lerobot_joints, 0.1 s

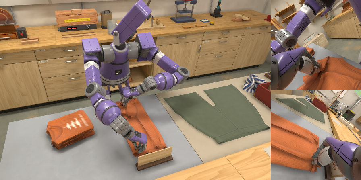R joints 103 10 -52 35 82 -76 -63, 667 -64 841, -1 -4 -100, 22 97 -4, 0, tips 15 37 126, 21 51 126, 7 50 125, -12 47 122. L joints 90 41 -71 124 96 -55 -33, 338 -36 885, -7 -26 -96, 23 94 -27, 0, tips 17 -44 125, 23 -54 127, 8 -50 125, -13 -46 122. Torso joints 361. Base. Camera 1309 -327 1721, -76 28 -58, 33 94 2
{"right_j1.pos": 102.9, "right_j2.pos": 10.0, "right_j3.pos": -51.8, "right_j4.pos": 34.5, "right_j5.pos": 81.8, "right_j6.pos": -76.4, "right_j7.pos": -63.0, "right_grip.pos": 0, "right_thumb_x.pos": 15.4, "right_thumb_y.pos": 37.1, "right_thumb_z.pos": 125.7, "right_index_x.pos": 21.5, "right_index_y.pos": 51.0, "right_index_z.pos": 125.9, "right_middle_x.pos": 7.1, "right_middle_y.pos": 50.3, "right_middle_z.pos": 125.5, "right_ring_x.pos": -12.3, "right_ring_y.pos": 47.1, "right_ring_z.pos": 121.7, "left_j1.pos": 90.3, "left_j2.pos": 41.5, "left_j3.pos": -70.8, "left_j4.pos": 124.1, "left_j5.pos": 96.2, "left_j6.pos": -54.6, "left_j7.pos": -32.9, "left_grip.pos": 0, "left_thumb_x.pos": 16.6, "left_thumb_y.pos": -43.7, "left_thumb_z.pos": 124.9, "left_index_x.pos": 22.8, "left_index_y.pos": -53.7, "left_index_z.pos": 126.7, "left_middle_x.pos": 7.8, "left_middle_y.pos": -50.0, "left_middle_z.pos": 124.6, "left_ring_x.pos": -12.7, "left_ring_y.pos": -46.5, "left_ring_z.pos": 121.9, "t1.pos": 361.1, "forward.pos": 0.0, "left.pos": 0.0, "turn_left.pos": 0.0}

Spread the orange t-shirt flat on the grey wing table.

{"right_j1.pos": 102.6, "right_j2.pos": 9.2, "right_j3.pos": -51.9, "right_j4.pos": 34.1, "right_j5.pos": 81.4, "right_j6.pos": -75.7, "right_j7.pos": -63.0, "right_grip.pos": 0, "right_thumb_x.pos": 21.2, "right_thumb_y.pos": 85.3, "right_thumb_z.pos": 96.9, "right_index_x.pos": 17.9, "right_index_y.pos": 23.9, "right_index_z.pos": 111.3, "right_middle_x.pos": 4.7, "right_middle_y.pos": 37.9, "right_middle_z.pos": 118.3, "right_ring_x.pos": -12.3, "right_ring_y.pos": 47.8, "right_ring_z.pos": 121.7, "left_j1.pos": 87.6, "left_j2.pos": 43.6, "left_j3.pos": -69.8, "left_j4.pos": 122.0, "left_j5.pos": 101.6, "left_j6.pos": -56.3, "left_j7.pos": -43.4, "left_grip.pos": 0, "left_thumb_x.pos": 21.8, "left_thumb_y.pos": -87.2, "left_thumb_z.pos": 97.0, "left_index_x.pos": 17.7, "left_index_y.pos": -23.1, "left_index_z.pos": 111.2, "left_middle_x.pos": 5.0, "left_middle_y.pos": -37.6, "left_middle_z.pos": 118.0, "left_ring_x.pos": -12.6, "left_ring_y.pos": -47.2, "left_ring_z.pos": 121.8, "t1.pos": 361.1, "forward.pos": 0.0, "left.pos": 0.0, "turn_left.pos": 0.0}
